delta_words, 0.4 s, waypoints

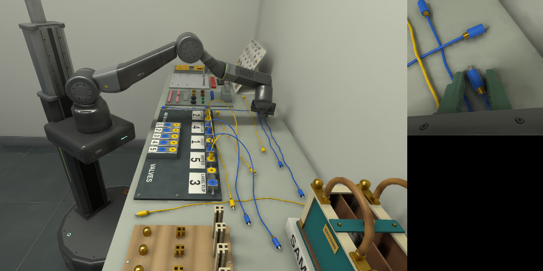R 330 556 1122, 25 70 66, 93 0 -36, 27. Camera 570, 2 53 85, 100 -4 0

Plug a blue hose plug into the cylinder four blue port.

R down 3 tipaway 0 close 27
